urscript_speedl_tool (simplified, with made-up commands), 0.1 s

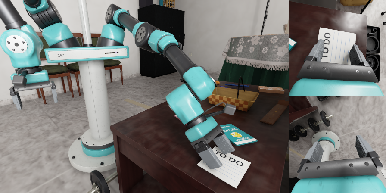R -379 172 489, 0 100 1, -84 0 -54, 94. L 203 300 344, 48 69 -54, -75 0 -66, 74. Camera 822, -1 32 95, 100 4 0

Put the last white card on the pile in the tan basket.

right: speedl(in_tool([0.000, 0.001, 0.000, 0.00, 0.00, 0.00]), a=5)
right: rq_move(0)
left: speedl(in_tool([-0.018, 0.005, -0.021, 0.01, -0.15, -0.01]), a=5)
left: rq_move(55)
